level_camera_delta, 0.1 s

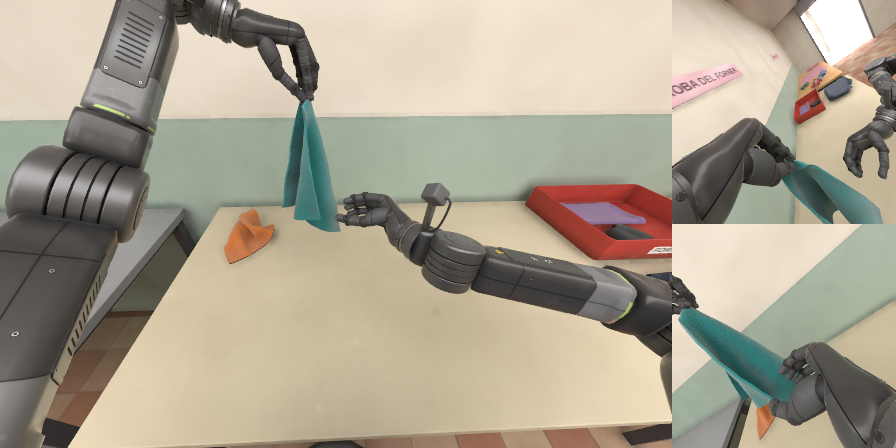R 21 274 383, -92 21 33, 34 0 94, 38, tips 15 20 125, 21 73 125, 4 73 125, -13 74 122, -28 76 109. L -55 73 465, 39 92 10, -89 40 -23, 0, tips 15 -40 125, 21 -51 126, 4 -51 125, -13 -47 122, -28 -49 110. Base. Head 0 34. Camera 549, 0 63 78, 100 0 0

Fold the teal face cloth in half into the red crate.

R487502501500497501501t500500500i500500500r500500500l500500500 L500500500t504465482i498520490m501510495r500500500l500500500 B500500500 E500500
